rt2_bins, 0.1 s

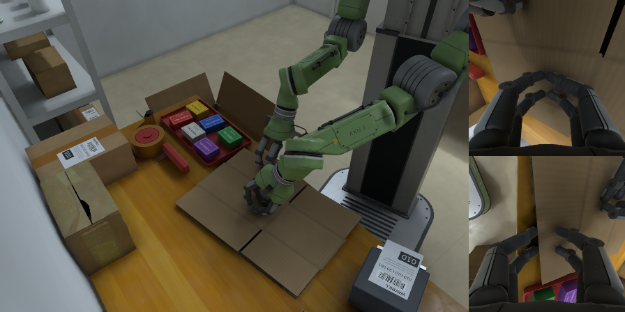R 421 -206 772, 37 -3 -93, 92 -8 38, 27, tips 18 -21 146, 18 22 147, -18 22 147, -18 -22 147. L 558 -156 778, 4 -47 -88, 8 88 -47, 0, tips 19 5 144, 18 -11 147, -18 -10 146, -18 8 146. Base. Camera 1058 222 1536, -54 -48 -69, -61 79 -7

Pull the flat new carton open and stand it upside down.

0 128 127 129 126 112 128 198 128 128 128 128 128 128 128 128 128 128 128 128 128 128 128 128 128 128 241 128 128 128 128 128 128 128 128 128 128 128 128 128 128 128
